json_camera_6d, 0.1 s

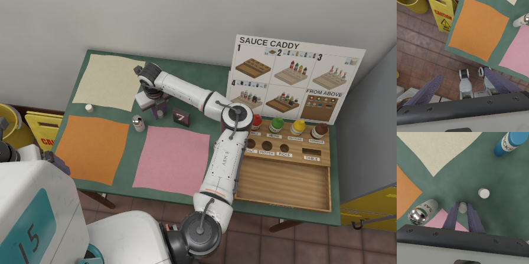R -147 -70 1123, -1 39 92, 86 -47 21, 25. L -438 132 815, -1 39 92, 93 -33 15, 128. Base. Camera 1838, 1 -40 -92
{"right": {"position": [-0.147, -0.070, 1.123], "rotation": [-0.517, -0.790, 0.330, 0.856, -0.471, 0.213], "gripper": 0.025}, "left": {"position": [-0.438, 0.132, 0.815], "rotation": [-0.366, -0.857, 0.364, 0.931, -0.332, 0.154], "gripper": 0.128}, "base": [0.000, 0.000, 0.000]}

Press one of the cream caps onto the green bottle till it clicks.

{"right": {"position": [-0.148, -0.070, 1.123], "rotation": [-0.517, -0.787, 0.336, 0.856, -0.469, 0.217], "gripper": 0.018}, "left": {"position": [-0.438, 0.132, 0.815], "rotation": [-0.366, -0.857, 0.364, 0.931, -0.332, 0.154], "gripper": 0.128}, "base": [0.000, 0.000, 0.000]}
